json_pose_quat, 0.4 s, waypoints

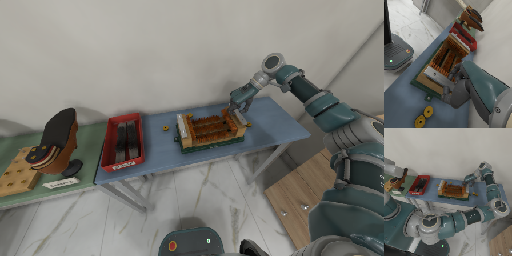R 542 -261 904, 0 -1 -100, -14 99 -1, 9, tips 18 30 107, 18 62 108, 7 45 63, -10 43 56, -22 42 51. Base. Camera 132 -13 1299, 66 -7 -75, -11 -99 0
{"arm": {"position": [0.542, -0.261, 0.904], "rotation": [0.000, 0.068, -0.998, 0.006], "gripper": 0.009, "thumb": [0.018, 0.030, 0.107], "index": [0.018, 0.062, 0.108], "middle": [0.007, 0.045, 0.063], "ring": [-0.010, 0.043, 0.056], "little": [-0.022, 0.042, 0.051]}, "base": [0.000, 0.000, 0.000]}

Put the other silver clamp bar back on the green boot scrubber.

{"arm": {"position": [0.542, -0.261, 0.899], "gripper": 0.000, "thumb": [0.018, 0.033, 0.104], "index": [0.019, 0.055, 0.105], "ring": [-0.010, 0.042, 0.056]}}
